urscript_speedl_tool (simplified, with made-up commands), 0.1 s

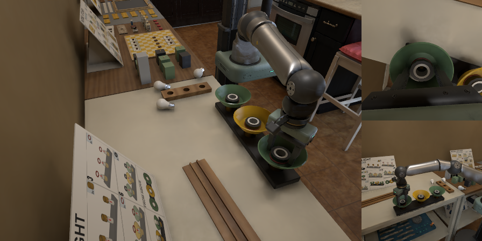R 271 523 455, 0 100 0, -65 -1 76, 59. Base. Camera 1424, -2 65 76, 100 3 0

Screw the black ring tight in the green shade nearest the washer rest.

speedl(in_tool([0.001, 0.001, 0.000, 0.07, -0.04, -0.03]), a=5)
rq_move(117)
set_base([0.000, 0.000, 0.00])
